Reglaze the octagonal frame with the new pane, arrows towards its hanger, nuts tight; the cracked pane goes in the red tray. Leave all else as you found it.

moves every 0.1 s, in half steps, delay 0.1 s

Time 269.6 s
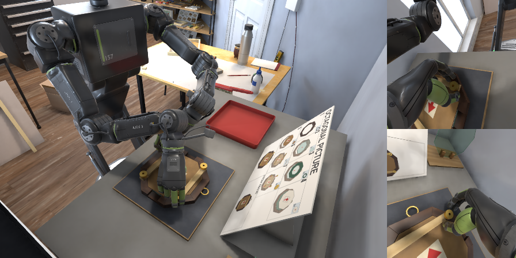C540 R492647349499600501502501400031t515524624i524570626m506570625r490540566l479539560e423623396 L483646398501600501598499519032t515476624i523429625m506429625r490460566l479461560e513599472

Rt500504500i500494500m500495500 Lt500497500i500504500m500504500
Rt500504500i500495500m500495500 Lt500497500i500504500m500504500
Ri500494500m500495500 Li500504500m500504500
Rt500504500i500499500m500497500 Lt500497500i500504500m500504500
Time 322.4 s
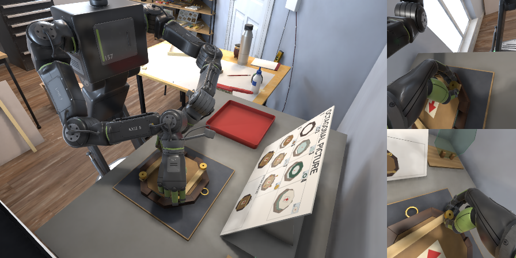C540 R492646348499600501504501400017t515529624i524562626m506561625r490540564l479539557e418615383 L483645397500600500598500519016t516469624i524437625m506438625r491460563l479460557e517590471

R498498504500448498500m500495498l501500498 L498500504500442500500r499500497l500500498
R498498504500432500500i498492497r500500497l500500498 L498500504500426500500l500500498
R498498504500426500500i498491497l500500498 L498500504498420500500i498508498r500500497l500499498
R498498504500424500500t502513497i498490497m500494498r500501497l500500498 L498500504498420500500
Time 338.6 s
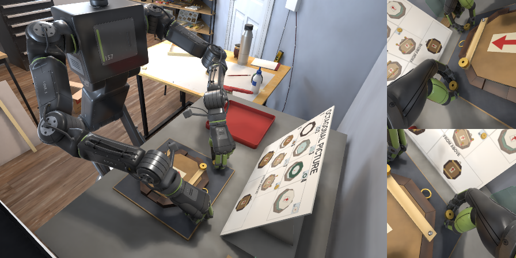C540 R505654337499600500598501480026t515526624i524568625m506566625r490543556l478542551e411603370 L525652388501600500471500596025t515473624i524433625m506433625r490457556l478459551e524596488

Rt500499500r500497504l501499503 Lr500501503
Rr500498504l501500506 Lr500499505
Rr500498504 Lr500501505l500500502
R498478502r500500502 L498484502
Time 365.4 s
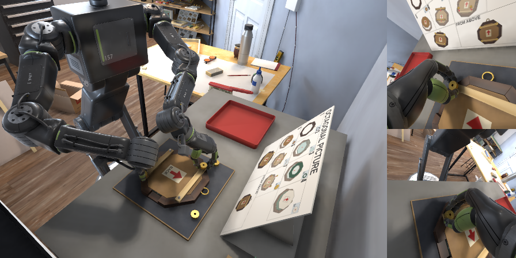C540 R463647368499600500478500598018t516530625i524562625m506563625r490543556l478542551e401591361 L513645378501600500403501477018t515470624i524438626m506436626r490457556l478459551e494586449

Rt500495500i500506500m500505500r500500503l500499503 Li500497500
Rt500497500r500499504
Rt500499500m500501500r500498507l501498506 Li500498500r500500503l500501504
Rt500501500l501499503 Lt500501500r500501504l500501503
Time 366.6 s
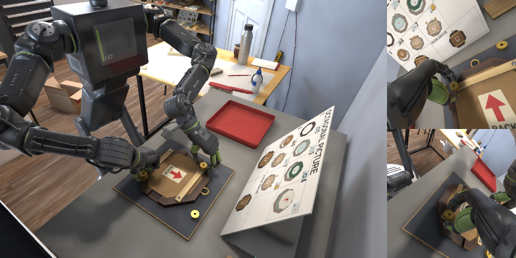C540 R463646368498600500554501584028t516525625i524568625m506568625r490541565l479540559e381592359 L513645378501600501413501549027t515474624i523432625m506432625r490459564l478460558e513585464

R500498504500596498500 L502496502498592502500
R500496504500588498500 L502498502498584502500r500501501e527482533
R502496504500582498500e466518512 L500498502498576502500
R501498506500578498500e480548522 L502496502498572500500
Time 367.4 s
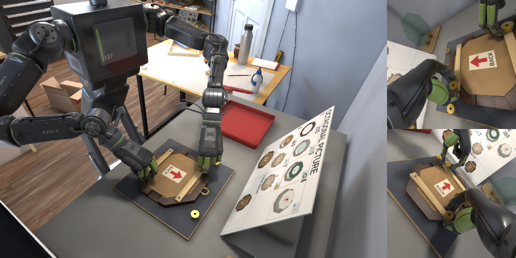C540 R463646368499600500597501474028t516525625i524568625m506568625r490540566l478539560e364601365 L513645379501600501514499599027t515474624i523432625m506432625r490460566l479461559e523582476

R500500502500578500500 L498500502498572500500
R500504504500572502500 L498502504500566500500
R500500504500544502500 L498500504500540500500
L500498504498516500500
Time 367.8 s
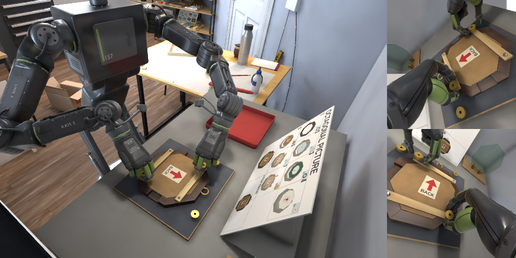C540 R463646368500600501569500428028t516525625i524568625m506568625r490540566l478539560e371612370 L513646379500600501560499580027t515474624i523432625m506432625r490460566l479461559e516586468

R500498504
hold
Rt499506500i500495500m500495500 Lt500496500i500505500m500504500
hold
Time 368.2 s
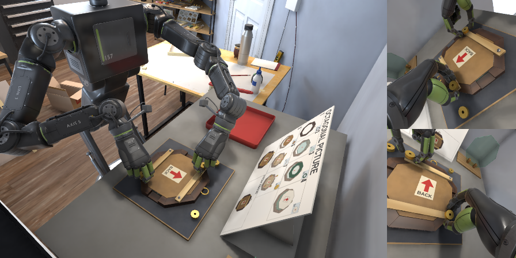C540 R463646368500600501564501423028t516525625i524568625m506568625r490540566l478539560e373613371 L513646379500600500566500575027t515474624i523432625m506432625r490460566l479461559e515587467

Rt500506500i500495500m500495500 Li500505500m500504500
Rt500501500i500495500m500495500 Lt500497500i500506499m500505500
Ri500495500m500499500 Lt500501500i500501500m499500500
Rt501507498i499498499m500498499 Lt501494499i500504499m500502499r500500499
Rt501514496i498496498m500495497r500500498l501501498 L500498504t501487496i499506498m500505497r500500497l501499498
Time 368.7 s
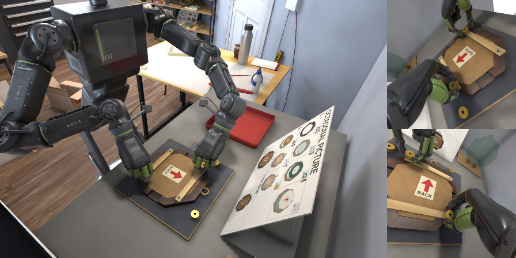C540 R463646368500600501564501423019t515529625i525562626m506563626r490540566l478539560e373613371 L513646378500600500566500575020t515472624i524437626m506436625r490460566l479461559e515587467

Rt502518495i498495498m500493497r500500497 Lt502483495i499508497m500507497
R500498502498494500500t501513496m500494497r500500497l501500497 L500498504500492500500t501485495r500500497l501499497
R500498502498468500500r500500497l501500497 L500498502500468500500t501485495i499509497m499508497r500500497
R500498502500442500500t501513496r500500497 L500498502500446498500l500500498
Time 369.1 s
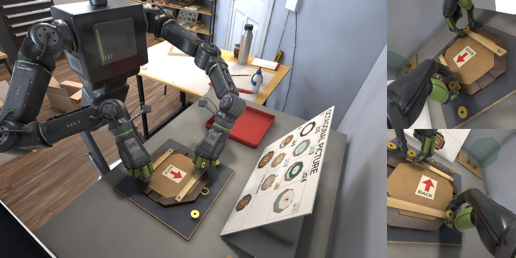C540 R463646368499600500568500426017t515531624i523563625m506563625r490540563l479539557e373613371 L513646379500600501562499579016t515469624i524438625m506436625r490460563l479460557e515587468

R498498502500432500500t501514496r500500497l500500498 L500496504500436500500r500500497l500500498e532480536
R500498502500430500500t501516496i499493498m500493498r500500497l500500498 L500496504500434500500l500500498
R500498502500430500500t501517494i499492497m500492497l500500498e477448475 L500498504500434500500i498508498r500499497l500499498
R500498504502428500500t500517494r500501497l500501498e487432468 L498498504498432502500e509498511
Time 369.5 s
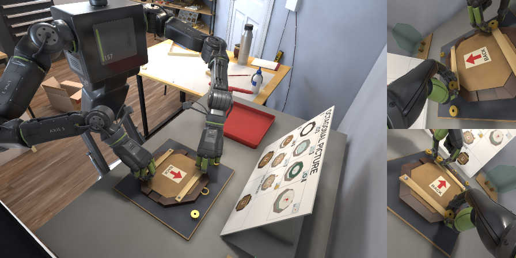C540 R463647368499600500595501468016t516531625i524563625m506563625r490540560l479539554e365605367 L513646379501600501520499598016t515469624i524438625m506437625r490460560l479460554e522583475

R500498504502426500500l500501498e499434470 L498498504498430502500r500499498l500499498e497530506
R500498502500424498500 L500498502500428500500e484550498
R500498502500422498500 L500496502500424500500e476548483
R500498504500416500500t500517495r500501499l500501499 L500496502500418500500r500499499l500499499
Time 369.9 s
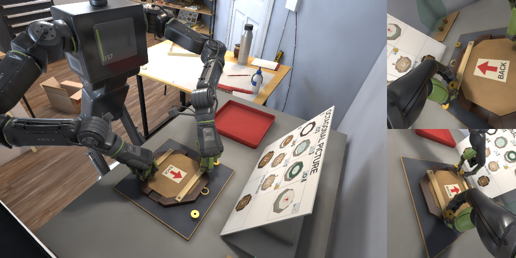C540 R463647368499600500597501523016t515532624i524563625m506563625r490541557l479540552e364593362 L513646378501600500468500595016t514469623i524439625m506437625r490459557l478459552e522587477

R500498504500410500500 L500498502500416500500
R500498504500398500500 L500498502500406500500
R500498504500388500500r499502499e599504497 L500498502500394500500r500499499e438506425
R500498504500382502500 L500498502500388500500e427484414
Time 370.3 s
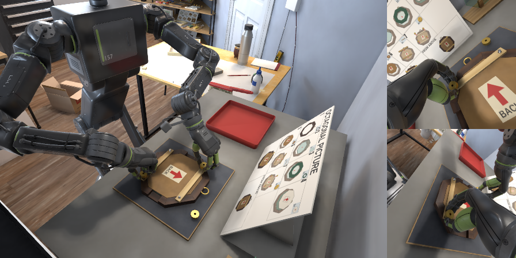C540 R463647368499600500560500580016t515532624i524563625m506563625r490541556l478541551e376595360 L513646378500600500417500555016t514469624i524439625m506437625r490458557l478458551e515592469

R500498504500384502500 L500496502502390498500
R500498504500404500500 L500496504502412498500e418480425
R500498504500432500500 L497498506502436500500t504484495r499499500e434476445
R500498504498462502500 L497496506500464500500
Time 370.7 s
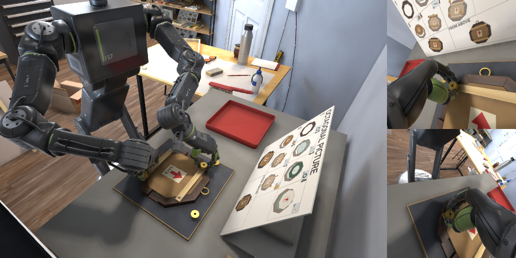C540 R463647368500600501488499599016t515532624i524563625m506563625r490543556l478542551e397593361 L513645378501600500401501487016t514469624i524439625m506437625r490458556l478458551e499589453

hold
hold
R498498504
hold
hold
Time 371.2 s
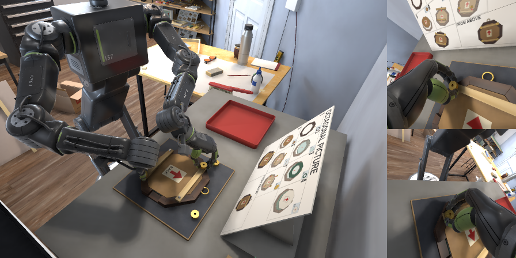C540 R463647368499600500478500598016t515532624i524563625m506563625r490543556l478542551e401593362 L513645378501600500403501477016t515469624i524439625m506437625r490457556l478458551e494587449

hold
L498496504
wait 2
Rt500514496i499494499m500494498 Lt502488497i498507498m500506498
Rt500505498i500498499m500498499 Lt501495499i499503499m500502499
R500496502500508500500t500499500i500501500m500501500 L498494504500508500500t500501500i500499500m500499500
R500496502500524500500t500497500i500503500m500503500 L499494506500522500500t500503500i500497500m500497500
R500494504500558500500t500496500i500505500m500505500 L499494506500554500500t500504500i500497500m500497500e558498540
R500494504498590498500 L499494506500586500500
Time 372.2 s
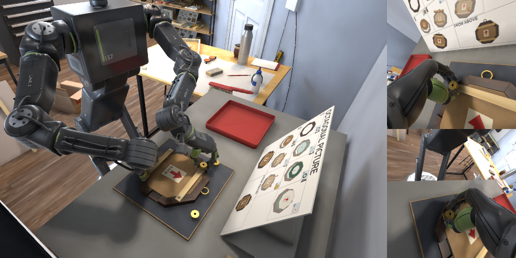C540 R463647368499600500486500599020t515530624i524565625m506565625r490543556l478542551e399593361 L513645378501600500401501485020t515471624i524436626m506435625r490457556l478458551e497588451

R500494504498610498500t500497500i500501500m500502500e401502489 L501494506500604500500t500501500m500499500
R500494504500616498500r500499502l500499501 L501496506500608502500
R500496502500610498500i499500500r500498506l501498505 L499498506500602502500i500497500r500501502l500501501e561488569
R500498502500602498500r500499505l500499504 L502498504500596502500t500501500m500499500r500500504l501502505
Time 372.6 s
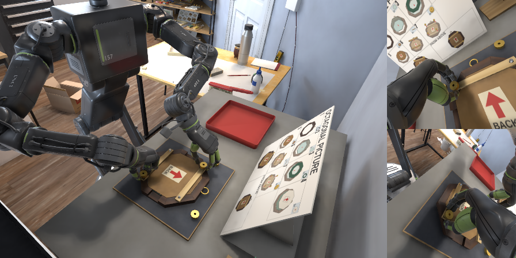C540 R463646368499600499556501582027t515526624i524567625m506568625r490543556l478541551e379594360 L513644379501600501415500552024t515473624i524434626m506433625r490457556l478458551e514586465

R500496502500594498500r501497504l500499503 L502498502498588500500
R500498504500588498500r500498504l501498503 L502498502498582502500r500500504l500500503e525482531
R501496506500584498500l501499503e470526517 L502498502500578502500l500500502
R501496506500580498500r500500502e483558528 L504496502500576502500m501500500
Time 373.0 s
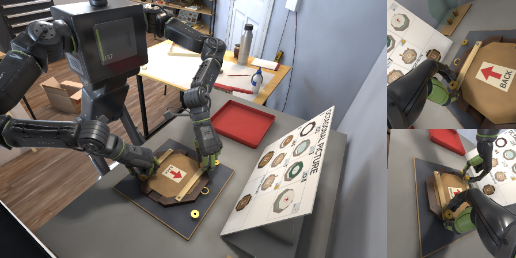C540 R463646368498600500597502526027t515526624i523568625m506568625r490539562l478539556e366592361 L512645379501600501465499594027t515474624i524431626m506432625r490457560l478460556e522583476

R500498504500576498500r500501501e500576536 L502498502498572500500r500500502l500500502
R500498502500574500500r500501501l500500501e514580540 L504496500498568500500r500500502
R500500502500576502500r500501501l500500501 L502498502500568500500
R500502502500578502500l500500501 L502500502500572500500r500501501l501500501
